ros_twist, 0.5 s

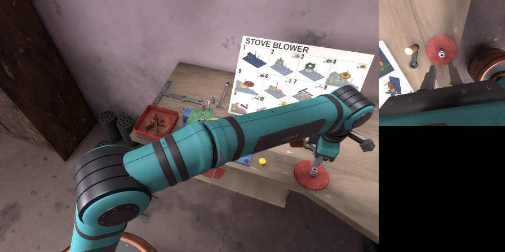R 764 -388 900, 0 1 -100, -96 -29 0, 30. Camera 235 -382 1583, 45 44 -77, 63 -78 -7

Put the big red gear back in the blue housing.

twist: {linear: {x: -0.001, y: -0.006, z: -0.013}, angular: {x: 0.00, y: 0.00, z: 0.00}}
gripper: {position: 0.030}
